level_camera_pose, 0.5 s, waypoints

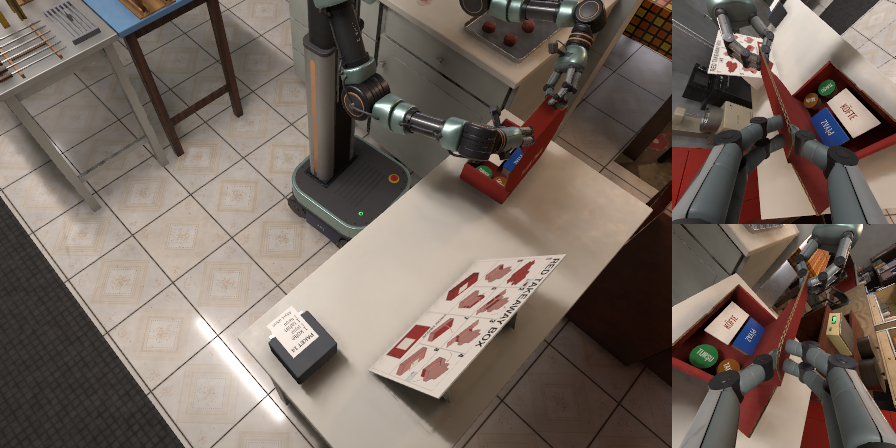R 478 954 786, 68 55 48, 69 -70 -18, 0, tips 0 -8 145, 12 8 145, -12 4 145. L 588 953 914, -36 55 -75, -28 70 65, 0, tips 0 9 145, 12 -7 146, -12 -4 145. Base. Camera 2024, 1 87 49, 100 -1 0
R619738446568555548569430482000t500500500i500500500m500500500 L647738479464555425472570565000t500500500i500500500m500500500 B500500500

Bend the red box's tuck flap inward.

R618743448567556548550418527000t500531479i500473485m500480489 L645743479463555425518583553000t500468477i500527484m500521488
